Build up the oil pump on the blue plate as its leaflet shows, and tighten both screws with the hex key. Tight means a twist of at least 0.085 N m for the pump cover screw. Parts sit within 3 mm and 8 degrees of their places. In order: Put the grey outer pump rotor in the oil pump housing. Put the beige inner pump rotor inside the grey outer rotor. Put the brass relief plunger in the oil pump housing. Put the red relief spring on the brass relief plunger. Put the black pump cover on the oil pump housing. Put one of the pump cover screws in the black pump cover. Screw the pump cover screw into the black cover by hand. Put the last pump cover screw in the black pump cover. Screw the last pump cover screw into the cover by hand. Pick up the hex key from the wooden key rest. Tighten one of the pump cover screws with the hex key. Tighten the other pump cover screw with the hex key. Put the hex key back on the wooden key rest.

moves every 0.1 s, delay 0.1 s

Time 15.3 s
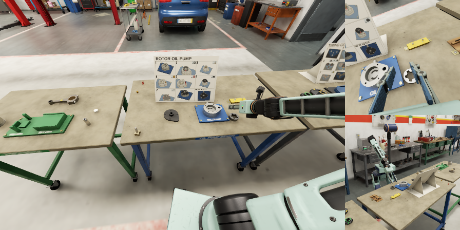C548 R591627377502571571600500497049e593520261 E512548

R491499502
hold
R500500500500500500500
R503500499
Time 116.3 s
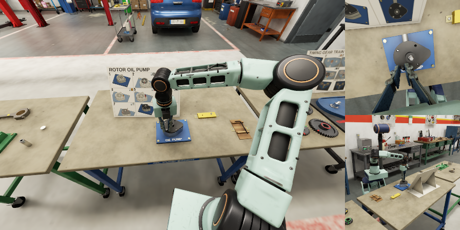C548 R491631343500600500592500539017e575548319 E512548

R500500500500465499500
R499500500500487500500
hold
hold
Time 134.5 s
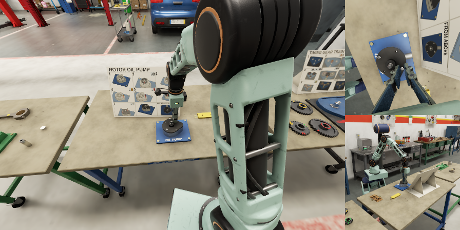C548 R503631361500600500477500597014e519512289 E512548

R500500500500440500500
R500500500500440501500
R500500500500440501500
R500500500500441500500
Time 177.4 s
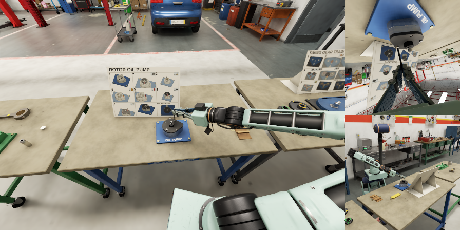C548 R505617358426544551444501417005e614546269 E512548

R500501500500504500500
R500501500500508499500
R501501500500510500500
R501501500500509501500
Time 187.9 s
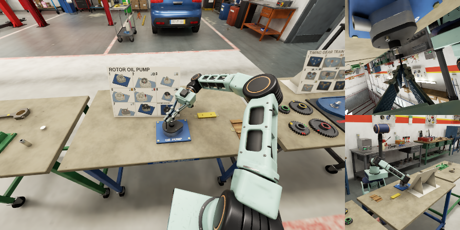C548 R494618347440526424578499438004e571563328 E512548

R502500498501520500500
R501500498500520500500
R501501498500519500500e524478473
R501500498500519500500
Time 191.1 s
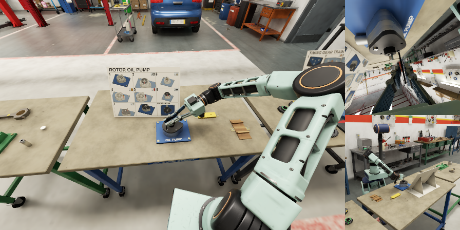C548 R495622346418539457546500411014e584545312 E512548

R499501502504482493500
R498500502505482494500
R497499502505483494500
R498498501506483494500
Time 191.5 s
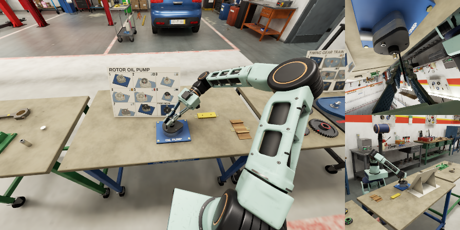C548 R494622347434548442565499424014e576546318 E512548

R498498501506483495500
R498497501507483495500
R497497501507484495500
R498496500506486496500
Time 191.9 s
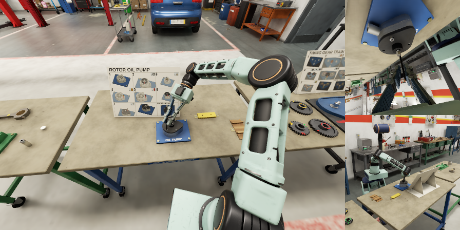C548 R493621347457560432584499446014e562546323 E512548

R499497500505489497500
R499499501503493499500
R499500500
R500500500500500500500
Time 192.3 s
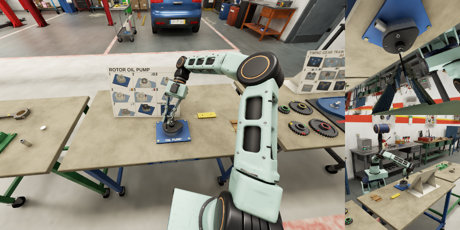C548 R493620347468565431591499458014e558545324 E512548

hold
R500500500500500500486
hold
hold
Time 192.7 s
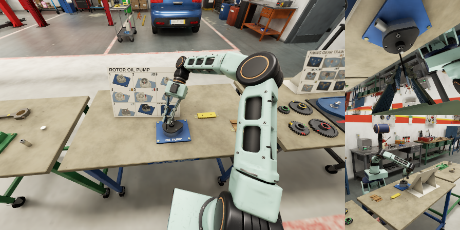C548 R493620347468565431591499458012e558545324 E512548

hold
hold
hold
hold
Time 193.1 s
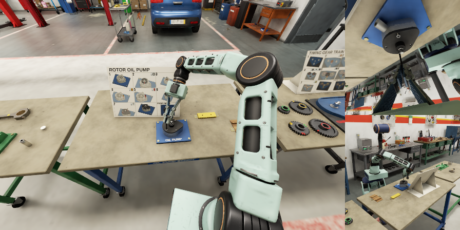C548 R493620347469565431591499458004e558545324 E512548

hold
R500500499501504500500
R501501498503508500500
R501501498503512500500
R501502498501515500500
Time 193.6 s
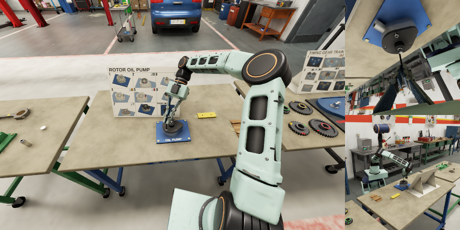C548 R493620347464567435587500451004e560543322 E512548

R501502499500517500500
R502502499500517500500
R501502499500516500500
R501502500500514499500
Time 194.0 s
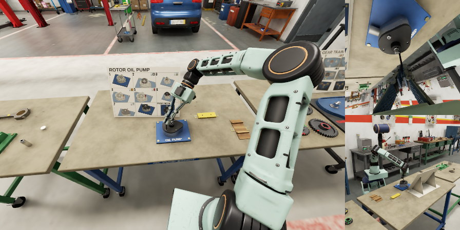C548 R494620346447567447571501430004e569535313 E512548

R501502500500509499500
hold
hold
R500502501500493500500
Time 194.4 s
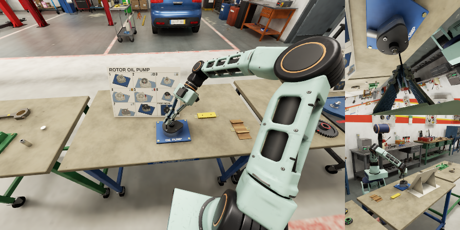C548 R494620346444567451566500425004e570533310 E512548

R500502502500486500500
R500502502500484499500
R500502502501484500500
R500501501501483500500
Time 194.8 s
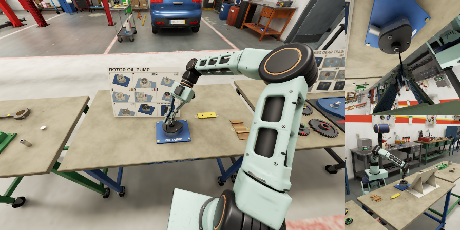C548 R494620346454567441579500439004e566537316 E512548

R500501501500484500500
R500496501500490499500
R503490500
R514483501502501500500
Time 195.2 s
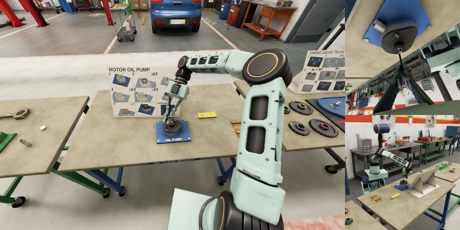C548 R494618347466567434589500454004e560542321 E512548

R526483504504506498500
R539490506508518495500
R549498507513530490500e522451442
R554505508515538485500
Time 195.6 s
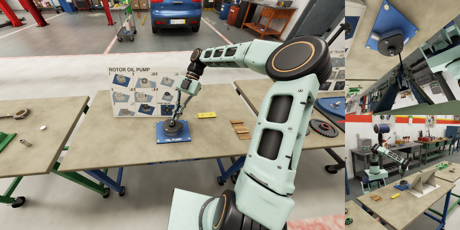C548 R509614349457577453574500433004e569527305 E512548

R553509509515541482500
R554511510513542479500
R554512510511542477500
R554513509507542475500
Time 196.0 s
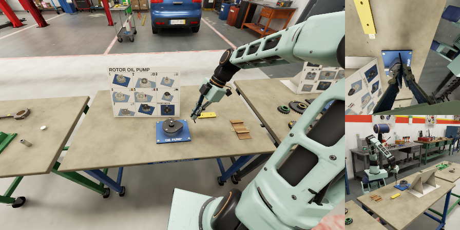C548 R530617353463593491528502404004e565512284 E512548

R555513509504542474500
R555513509500542474500
R555513508496542474500
R555513509493542475500
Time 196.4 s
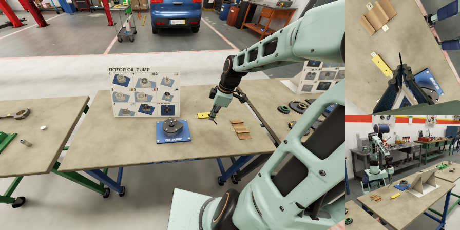C548 R554623356500600506467506406004e553506276 E512548

R555514509490542476500
R555515508486542477500
R554516507482542479500
R550517506481539483500
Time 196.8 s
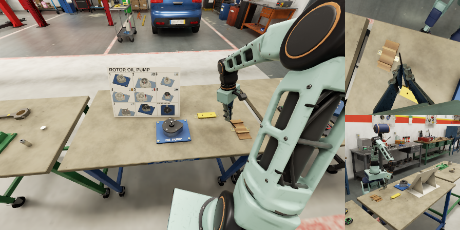C548 R578629359528593478420511441004e554515295 E512548

R546517505481536487500
R541517505483530491500
R535518504486522494500
R526518502490514496500
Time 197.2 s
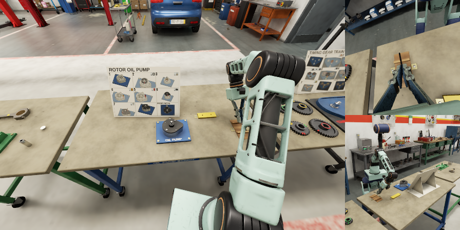C548 R598636361523578442403516483004e562541320 E512548

R515515501495506498500
R506509501
hold
hold
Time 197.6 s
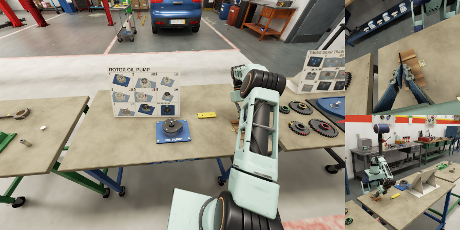C548 R604641361519574436402518491004e566557328 E512548

hold
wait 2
R499502500
R499505500
R499506500500499500500
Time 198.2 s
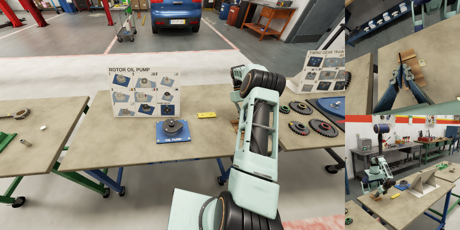C548 R603641361519574436402518491004e566557328 E512548

R500506499
R500505499
R500505500
R500506500
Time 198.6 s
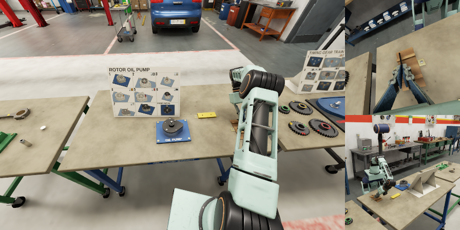C548 R603644361520574436402518490004e566557328 E512548

R500506500
R500500500
hold
hold
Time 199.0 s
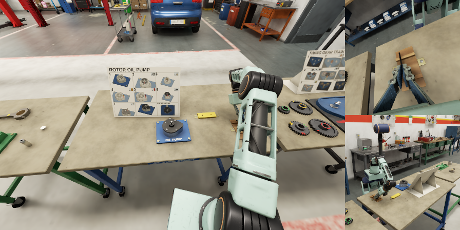C548 R603645361520574435402518490004e566558328 E512548

hold
hold
hold
R500500500500500500510
R500500500500500500509
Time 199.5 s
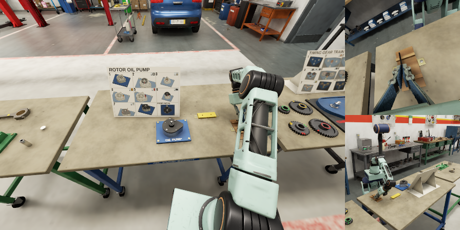C548 R603645361520574436402518490004e566558328 E512548

hold
hold
hold
hold
R499496504
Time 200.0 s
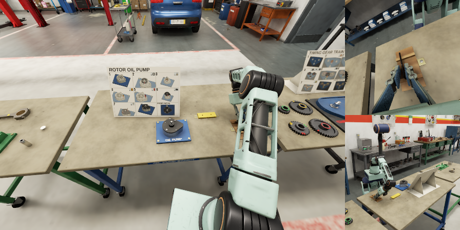C548 R603645361520574436402518490015e566558328 E512548

R497491507
R495481508500500502500
R494472506499500504500
R495463495499500507500
